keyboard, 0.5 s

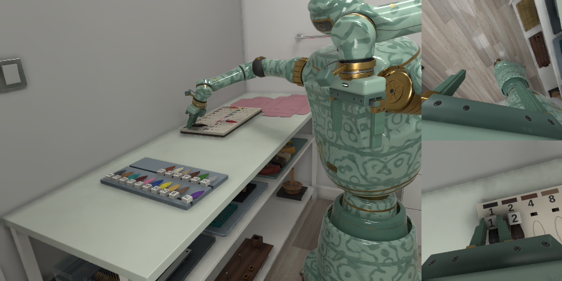R -143 449 1533, -41 88 25, 51 0 86, 22. L 282 240 645, 4 100 1, -26 0 97, 110. Base. Camera 490, -3 33 94, 100 10 0

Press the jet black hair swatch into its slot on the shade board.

R> r1 w1 x22
